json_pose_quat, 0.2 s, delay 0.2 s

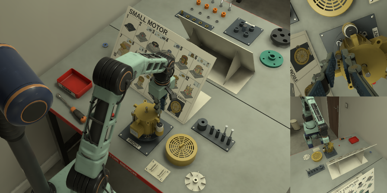R 503 105 179, 0 0 -100, -100 2 0, 16. Base. Camera -240 -492 1458, 46 42 -78, 69 -73 1
{"arm": {"position": [0.503, 0.105, 0.179], "rotation": [0.002, -0.701, 0.713, -0.001], "gripper": 0.016}, "base": [0.000, 0.000, 0.000]}

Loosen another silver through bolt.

{"arm": {"position": [0.504, 0.105, 0.179], "rotation": [0.002, -0.356, 0.934, 0.000], "gripper": 0.000}}
